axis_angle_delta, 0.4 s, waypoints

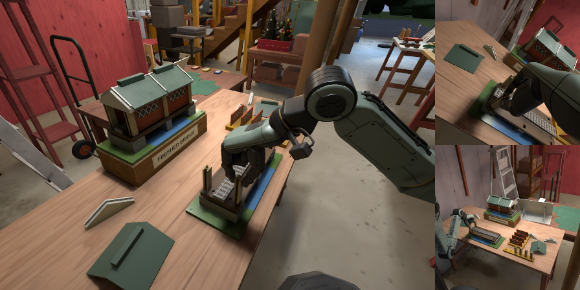R 250 414 156, -2 2 -100, 62 78 0, 2, tips 21 41 148, 22 69 150, 8 54 76, -13 51 68. Base. Camera -82 532 508, 79 -15 -59, -17 -98 2

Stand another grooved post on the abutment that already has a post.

position: 0.1 0.0 -1.5; rotation: -0.43 -0.12 -0.89 0.2; gripper: 0.0; thumb: 0.5 2.9 -1.1; index: 0.5 -2.8 -1.3; middle: 0.0 -0.1 0.0; ring: 0.0 0.0 0.0
base: 0.0 0.0 0.0
